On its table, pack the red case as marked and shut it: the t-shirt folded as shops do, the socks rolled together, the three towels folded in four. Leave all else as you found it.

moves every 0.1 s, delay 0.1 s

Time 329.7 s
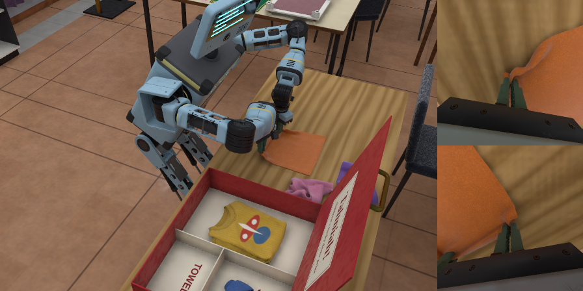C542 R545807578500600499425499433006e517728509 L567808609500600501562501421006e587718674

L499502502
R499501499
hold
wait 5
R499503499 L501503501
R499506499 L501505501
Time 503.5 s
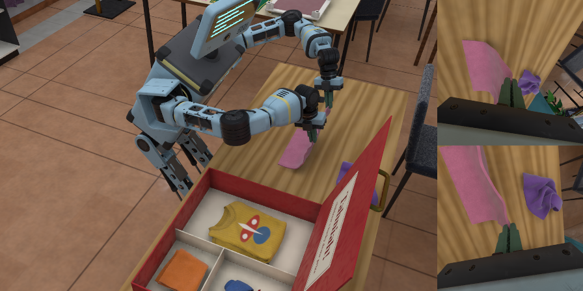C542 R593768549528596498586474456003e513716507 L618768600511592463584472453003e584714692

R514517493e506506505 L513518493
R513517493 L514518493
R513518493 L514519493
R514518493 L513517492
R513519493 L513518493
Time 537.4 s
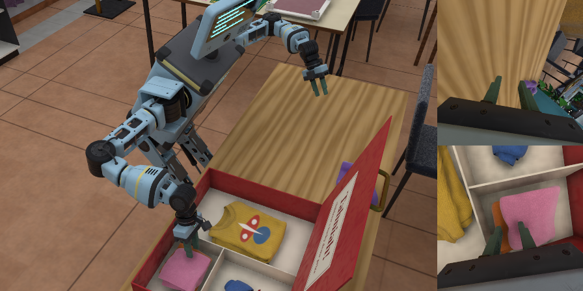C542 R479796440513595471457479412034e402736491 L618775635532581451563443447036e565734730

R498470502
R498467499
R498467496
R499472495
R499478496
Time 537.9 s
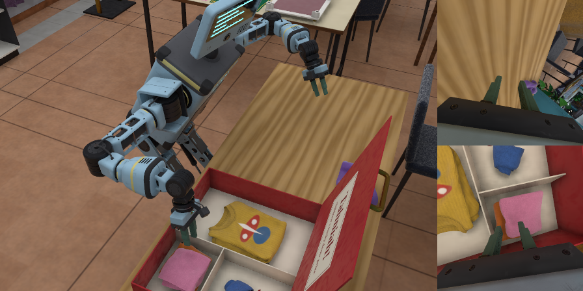C542 R477779441513595471457479412034e401736491 L618775635532581451563443447036e565733730

R499487498
hold
hold
hold
R503497499 L501501493
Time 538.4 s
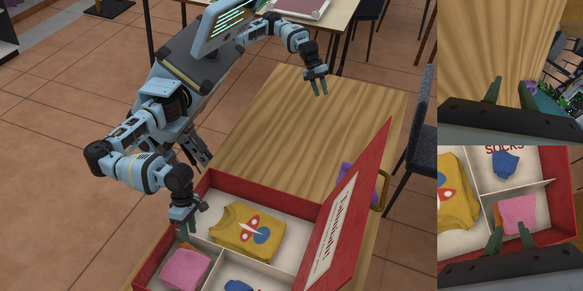C542 R477773440513595471457479412034e402735491 L618775635533581451563443447036e565733730

R506493497501500499504 L501501485500499499500
R510489496502499498500 L502502475500499497500
R512486495503499498500 L503504468499499497500
R514487494504500498500 L503505465499498497500
R516491494503500499503 L503506466499498497500
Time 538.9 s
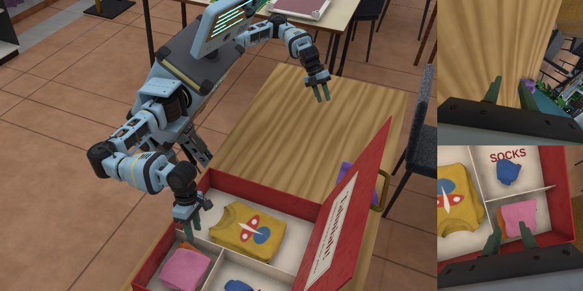C542 R482768438515596475457484411038e406734488 L619776623536580451561440448036e571733723

R516495495503500501500 L502507466499498496500
R516497495503500502500 L502507466499498496500e516502470
R517498494503501503500 L502508467499498497500e514503471
R518498495503501503500 L502509467499498497497e513504470
R519498496503500503500 L502510468499498497500
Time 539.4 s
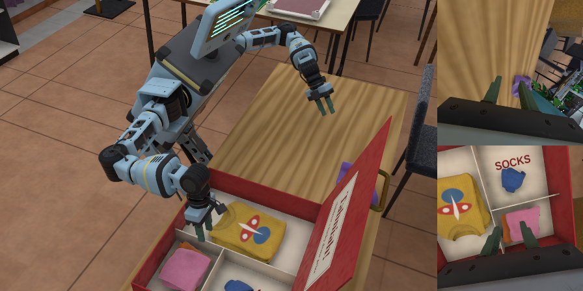C542 R491765435512597481457488410041e417732482 L621780604543576452559436451035e581735707

R519498495503500503503 L502509468499498496500
R520499495503501503500 L501510468499498496500
R520500496503501503500 L501513469499498497500
R521499496503500503500e526492494 L502514469499497497500e505509470
R521499496503500502500 L501515470499497496497e504508468
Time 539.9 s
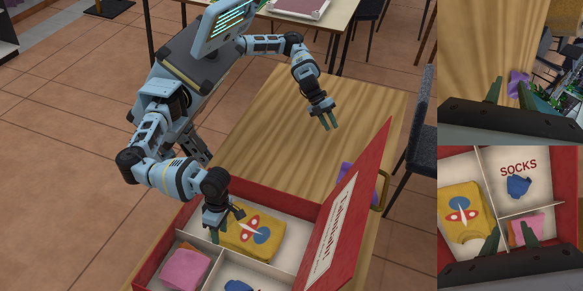C542 R502765433506599487457491410044e431730478 L623786586549573453557432455033e587740690

R517499497502500502500 L501516470499498496500
R511501498 L500518470499498497500
R506499499 L500517470499498497500
R502499500500500500500 L500518472499498496500
L500515478
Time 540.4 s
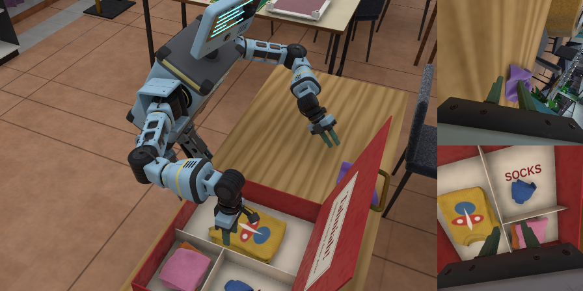C542 R509765432504599490457492410044e441728476 L624796570556569454555428458030e588747673

L500510485500499498500e498504483
L501504493
hold
L500500500
hold
hold
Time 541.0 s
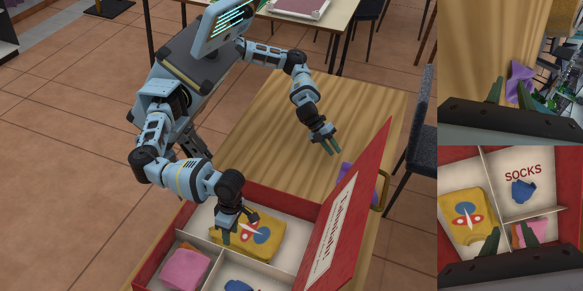C542 R509764432504599490457493410044e442728476 L624800564559567455553426459030e587750665

R504499506501498498500 L501502500
R510497515501496496503 L502504499
R516495526501493494500 L503505498499500499500
R521493533502490493500 L504506498499499499500
R523492536502489492500 L505507498
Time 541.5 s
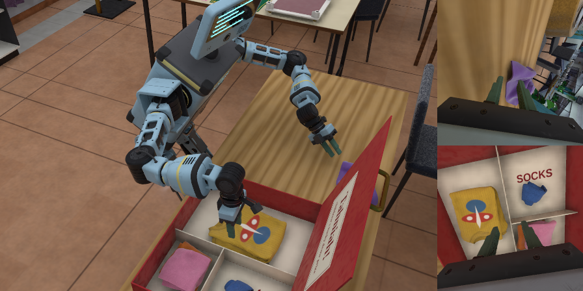C542 R514763441511599492465497407047e440728476 L625801564559566454553425459030e587751664

R524493536502489491500 L505507497499499499500
R523494535503489491500 L505506496
R522494535503489491500e499498501 L505505496500499499500
R522494535502489491500e499498501 L505505496500499499500
R522496535502489491503e500500500 L506505497499499500500
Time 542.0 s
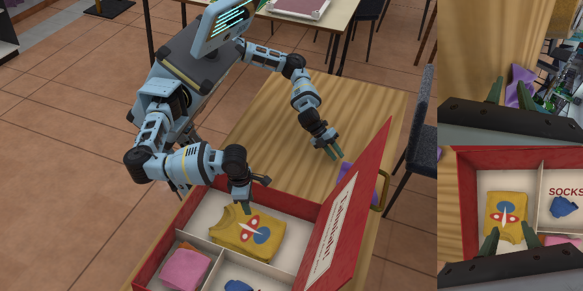C542 R526759461528596501485505401047e438729477 L628805562561565455552424461030e586753661

R522497535503489491500e501501501 L506504497499499500500
R522496534503489491500e502500500 L506501496
R521498533502489491500e503500499 L506502495
R520500533502489491500 L507502495
R520501533503488490500 L507501495
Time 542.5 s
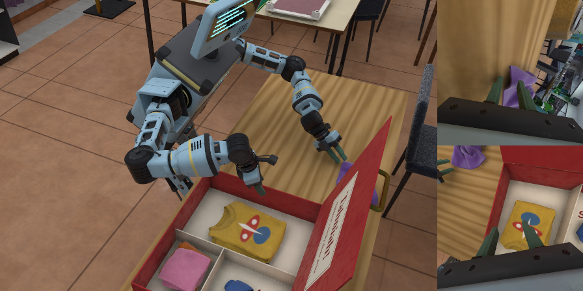C542 R538757481542590512508509401050e439728476 L631806559562565455552424462030e585754659

R520500533503488490500 L506501495
R519500533502488490500 L506500495
R519500533502488490500 L507500495
R519501532503488490500 L507500495
R519501532503487490500 L506500495
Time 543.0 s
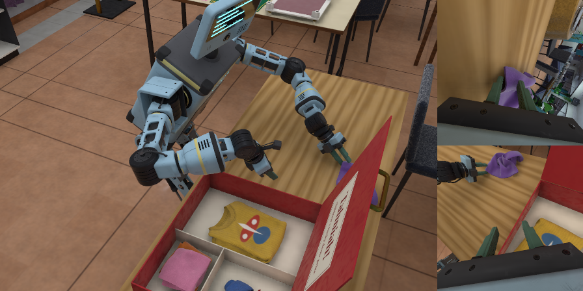C542 R548757500553580527532510406050e442730476 L635807557562565455552424462030e584755655

R518501531503487490500 L505500496
R518502531502488490500e511502499 L503500497
R518502531502488490500 L502500499
R518502531502488490500
R518503530503488490500
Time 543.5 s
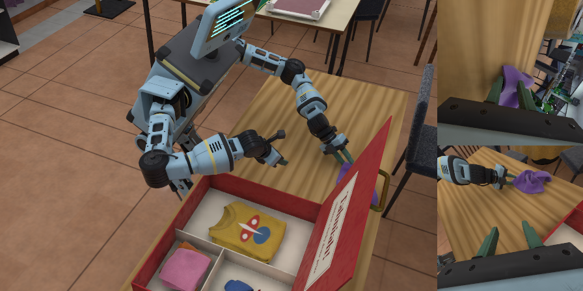C542 R558758517559568544556506417050e449732475 L637807555562565455552424462030e584755652

R516503529503488491500
R512503523502490493500
R509502515501494494500
R504501507501497497500
hold
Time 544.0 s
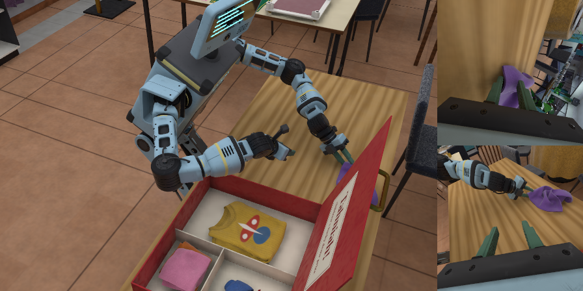C542 R564760530558558557570500428050e458737476 L637807555562565455552424462030e584755653

R500500500
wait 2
L501500499
L502499499500500499497
L502499499
L502500499500500500489
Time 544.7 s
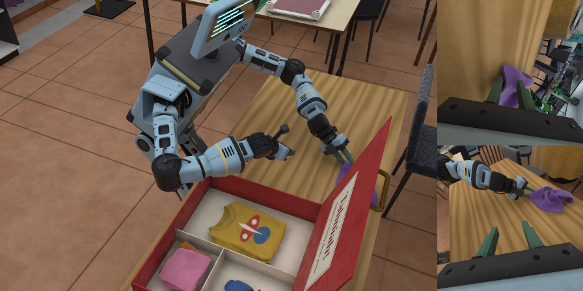C542 R564760530558558557570501428050e458737476 L638807555562564455552423462027e584755652

L501501499
L499501500500500500490
L498502501
L499502501
hold
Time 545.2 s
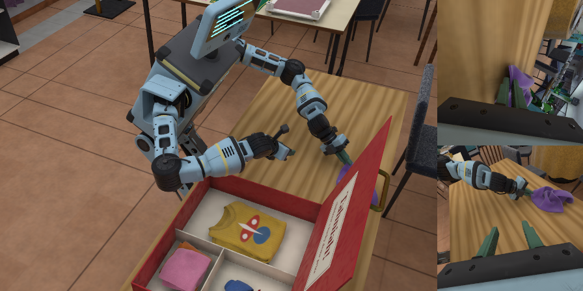C542 R564760530558558557570501428050e458737476 L638807555562564455552423462007e584755652

hold
L500500500500500500495
L499501500
hold
hold
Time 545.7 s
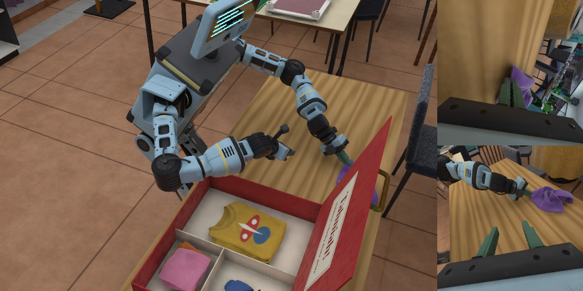C542 R564760530558558557570501428050e458737476 L637808555562564455552423462003e584755652

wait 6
L500495500e502493500
L499489501
L498482502501501501500
L498477502501502502500
L498474502501502501500
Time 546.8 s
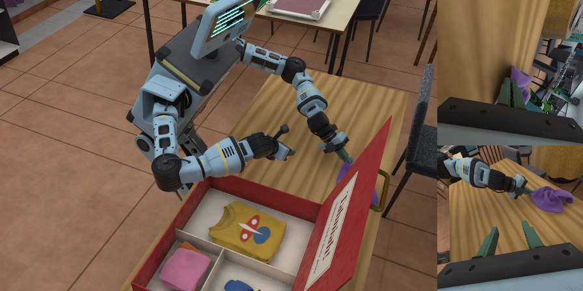C542 R564760530558558557570501428050e458737476 L637803555562565455552424462003e585752653

L497475502501502501500
L497475503501503501500
L497475504501504501500e504483509
L496475503501505501500e504482509
L496475504501506501500e504484509
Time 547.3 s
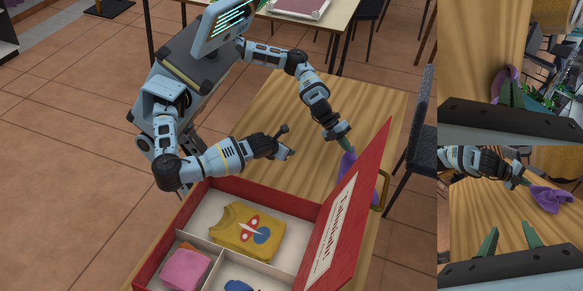C542 R564760530558558557570501428050e458737476 L635789557558567453551425458003e587744657

L495476505501507501500e503486512
L495475506500507500500e503486513
L495475507500506500500
L494476507501506501500
L494475506501507501500
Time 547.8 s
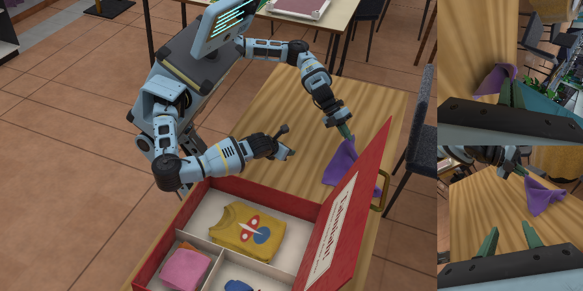C542 R564760530558558557570501428050e458737476 L633776560551568447547426451003e589736664

L494477508501507501500
L494477509500507500500
L494476509500506500500
L493477508501506501500e499486512
L493478508501507501500
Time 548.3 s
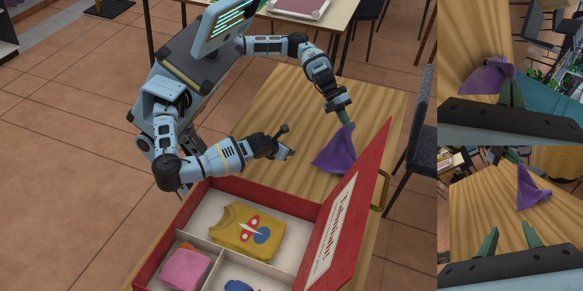C542 R564760530558558557570501428050e458737476 L629762564544569442541427445003e589730671

L493478509501508500500
L494480510501508500500
L494477510500508500500
L494479511500508500500
L495487507500506500500
